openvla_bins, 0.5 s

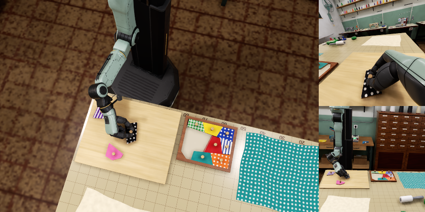R -145 130 1385, 67 36 65, -25 93 -26, 2, tips 20 39 149, 22 68 150, 8 52 85, -13 48 75. Camera 1411, 1 -27 -96

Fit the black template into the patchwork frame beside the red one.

162 122 95 128 133 140 0 128 128 128 128 128 128 128 128 128 128 129 127
